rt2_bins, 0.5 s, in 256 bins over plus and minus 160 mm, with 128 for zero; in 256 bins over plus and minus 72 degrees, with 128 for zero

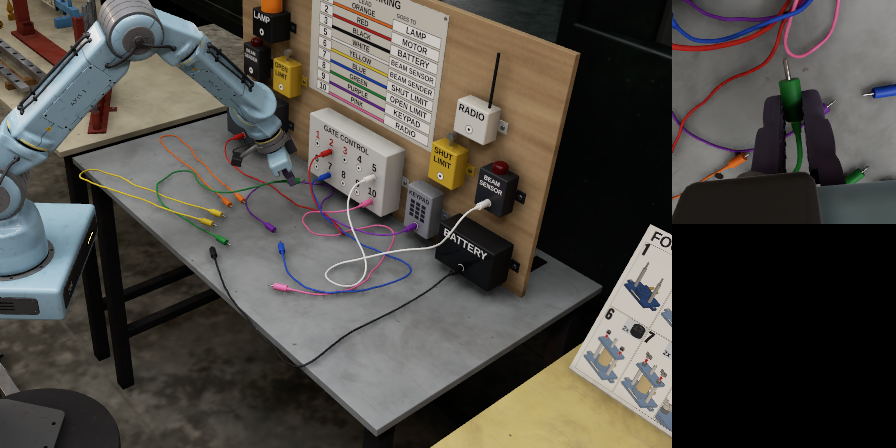R 623 206 122, 42 5 -90, 14 -99 1, 12. Base. Camera 623 -1336 1004, 6 84 -55, 100 -4 5

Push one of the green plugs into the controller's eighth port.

0 191 153 124 128 128 175 255 128 128 128
